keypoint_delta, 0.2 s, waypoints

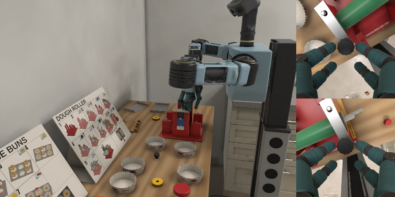R 243 430 1316, 0 100 0, 62 0 78, 30, tips 18 -23 131, 19 23 131, -19 23 131, -19 -23 131. L 195 430 1146, 0 100 0, 77 0 64, 30, tips 19 23 131, 19 -23 131, -19 -23 131, -19 23 131. Base. Camera 612, -1 32 95, 100 2 0

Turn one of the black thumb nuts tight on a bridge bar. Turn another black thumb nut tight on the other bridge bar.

R500500500500500500499500501i500501500m500500500r500500500 L500500500503500503498500496t500500500i500500500m500500500r500500500 B500500500
